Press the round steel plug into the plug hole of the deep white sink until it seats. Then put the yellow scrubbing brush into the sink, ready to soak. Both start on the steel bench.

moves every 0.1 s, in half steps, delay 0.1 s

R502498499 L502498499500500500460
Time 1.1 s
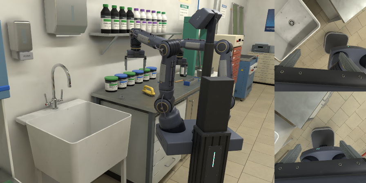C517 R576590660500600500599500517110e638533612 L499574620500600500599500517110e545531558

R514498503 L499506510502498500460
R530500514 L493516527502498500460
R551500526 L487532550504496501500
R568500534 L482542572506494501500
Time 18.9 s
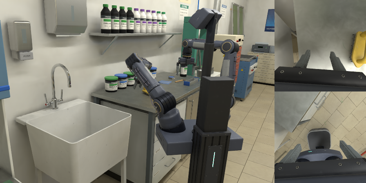C517 R593590668500600500599500517110e648532611 L505629712471589535575499566056e498560619

L580486576503510505500
L581486579503512503500
L579488578503512503500
L568496573503510503500
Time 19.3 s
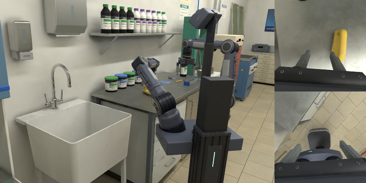C517 R593590668500600500599500517110e648532611 L524626730472588539581500559056e512569637

L555508568503510503500
L528520551
L505526528
L495520511
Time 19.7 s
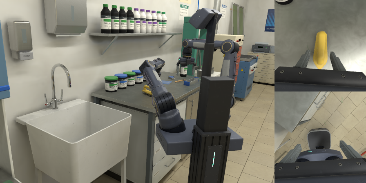C517 R594590668500600500599500517110e648532611 L533628742473587541584500555056e521575645

hold
hold
hold
L496510507
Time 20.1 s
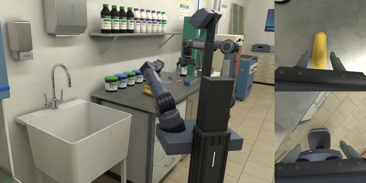C517 R593590668500600500599500517110e648532611 L532630744473587542584500555056e521577646

L490524516500498500500
L487530519
L490528516
L491524512
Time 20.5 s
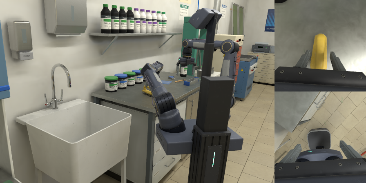C517 R593590668500600500599500517110e648532611 L530636748472587541583500556056e523582649

L491524510
L491522510
L494520509
L497512503
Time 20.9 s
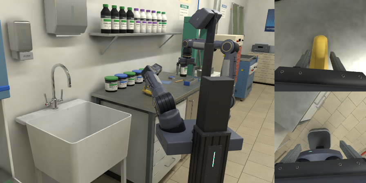C517 R593590668500600500599500517110e648532611 L529641750472587541583500556056e524585651

hold
hold
L500498498500500500460
L500498498500500500460
L500498498500500500460
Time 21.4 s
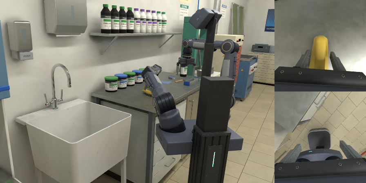C517 R593590668500600500599500517110e648532611 L528642751472587541583500556056e524586651

hold
L500498498500500500460
L500498498500500500470
hold
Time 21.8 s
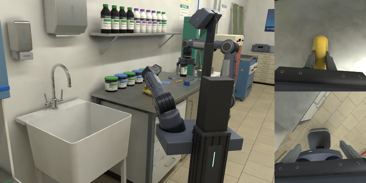C517 R593590668500600500599500517110e648532611 L528641751472587541583500556025e524586651

hold
L501496496
L500486494e494502499
L496472491
L491456485
L490446483
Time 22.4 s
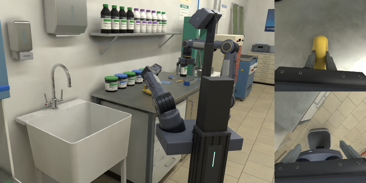C517 R593590668500600500599500517110e648532611 L528638750472587541583500556025e522584649

L491452485
L495466488
L498480493
hold
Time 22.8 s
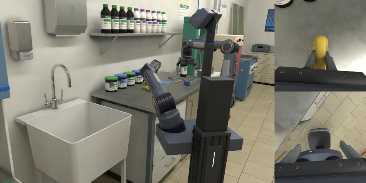C517 R593590668500600500599500517110e648532611 L526630747472587541583500556025e521580648

hold
hold
hold
L486498482500498500500
L469498467500496500500
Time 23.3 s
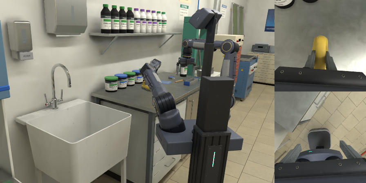C517 R593590668500600500599500517110e648532611 L526630747472587541583500556025e520579647

L445496447500492500500
L434496434500490500500
L423496421500488500500e430462437
L422496418500488500500e432466433
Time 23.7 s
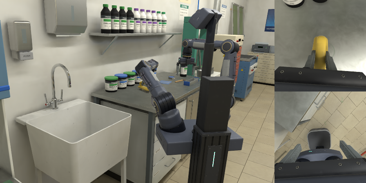C517 R593590668500600500599500517110e648532611 L516629738470586540580500560025e511573639

L420496418500488500500
L419496420500488500500
L419498420498488500500
L421496420498488500500
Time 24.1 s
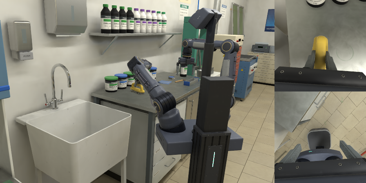C517 R593590668500600500599500517110e648532611 L500629722467586538575500566025e499565625

L421496420500488500500e470474430
L420496418500488500500e473476427
L422496418500488500500e480476431
L420496418498488500500e486474433
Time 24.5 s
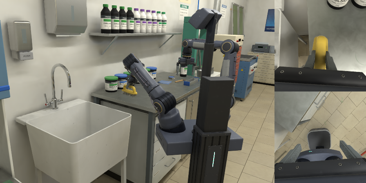C517 R593590668500600500599500517110e648533611 L483629705464586535569500572025e492559610

L421496420498488500500e491478438
L423496421500488500500e495480439
L422496418500488500500
L422496418500488500500
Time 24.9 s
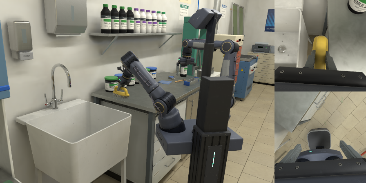C517 R593590668500600500599500517110e648532611 L466629689461587531563500578025e490554596

L420496418500488502500
L419498420500488502500
L421504420500486500500
L420512424500486500500
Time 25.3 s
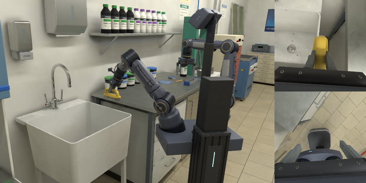C517 R593590668500600500599500517110e648532612 L447629670458587528555500584025e492549583

L423526429500486500500e486510476
L422540433500486500500
L424554441500486500500
L430566451500484502500
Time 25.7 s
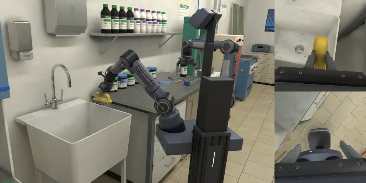C517 R593590668500600500599500517110e648533612 L432634658456587524547500588025e489551579

L441578464500484502500
L447588474500486502500
L453598484500488500500e450562524
L461600492500488500500e451568529
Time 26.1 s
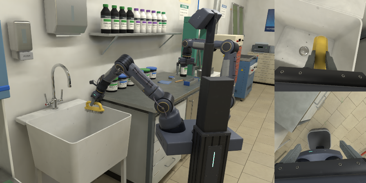C517 R593590668500600500599500517110e648532612 L419651650454587519538500593025e482559582

L466600497500488500500
L469602500500488500500
L470602503501488502500
L468602502501488502500
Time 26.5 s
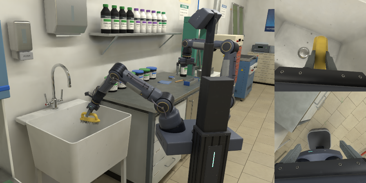C517 R593590668500600500599500517110e648532611 L410672649453587514530500596025e473573589

L468602502500488500500e471590534
L469604500500488500500e474598530
L469600500500488502500
L468600502501490502500
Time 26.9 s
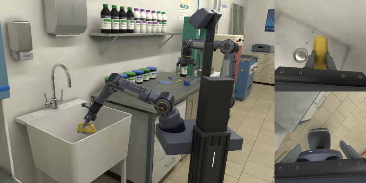C517 R593590668500600500599500517110e648532611 L403694649452587510521500598025e467591596

L474590504502490500500
L479578501500490500500
L487554501
L494536500
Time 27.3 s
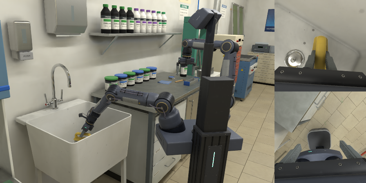C517 R593590668500600500599500517110e648532611 L397716649451587506513501599025e466614603

L498526501
L500526500
L502524500
L502520499
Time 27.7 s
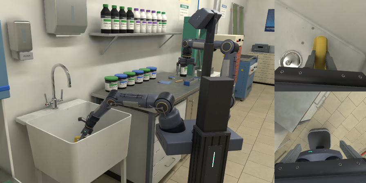C517 R593590668500600500599500517110e648532611 L396722650451587506513501599025e466619604

L502512499
hold
hold
hold
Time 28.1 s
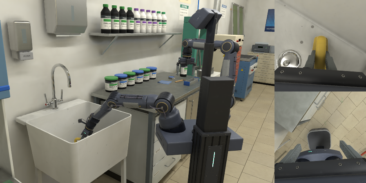C517 R593590668500600500599500517110e648532611 L396724650450587506513500599025e467622604

L502504499500500500531
hold
hold
hold
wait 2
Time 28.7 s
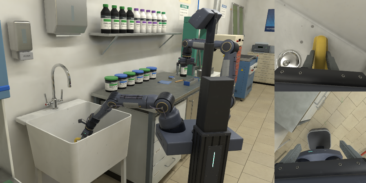C517 R593590668500600500599500517110e647532612 L396725650451587506513500599039e467622604

hold
hold
L502494499
L511478499
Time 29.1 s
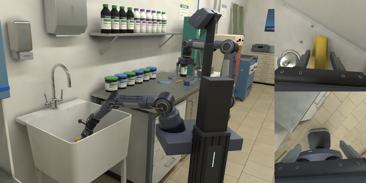C517 R593590668500600500599500517110e648532611 L396725650451587506513500599056e467622604

L524458496e494446492
L536428495e495412488
L546410489
L549396488
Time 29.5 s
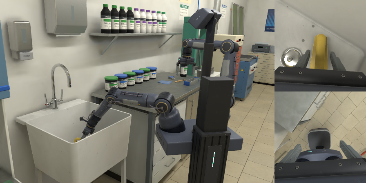C517 R593590668500600500599500517110e648532611 L400717649450587506513500599056e466612603

L547392487
L543390486
L543388484e527398468
L543392484e530408464
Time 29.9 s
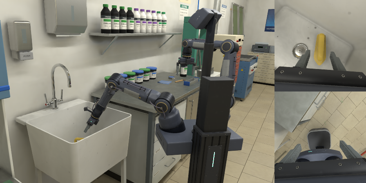C517 R593590668500600500599500517110e648532611 L409696646450586507513500599056e469587600

L541390484e535412461
L541390486e540416463
L541388484e545420462
L541394486e547428462
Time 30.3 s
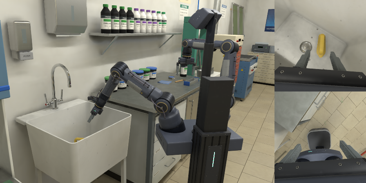C517 R593590668500600500599500517110e648532612 L417674643450586507513500599056e477568592

L539400485e547436462
L532420489
L520444493
L511472497
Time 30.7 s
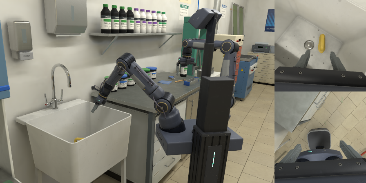C517 R593590668500600500599500517110e647532612 L425653641450587506513500599056e487553584

hold
L502496499
hold
hold
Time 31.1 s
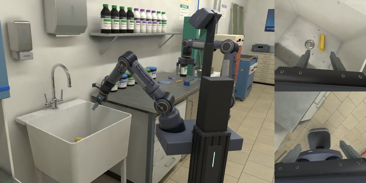C517 R593590668500600500599500517110e647532612 L426651640451587506513500599056e488553583

L502498499
hold
hold
hold
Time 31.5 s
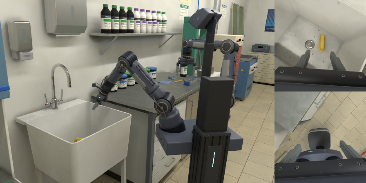C517 R593590668500600500599500517110e648532612 L426651640451587506513500599056e488553583

hold
hold
hold
hold
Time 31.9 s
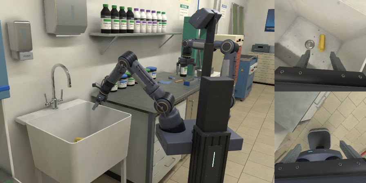C517 R593590668500600500599500517110e648532612 L426651640451587506513500599056e488553583

done
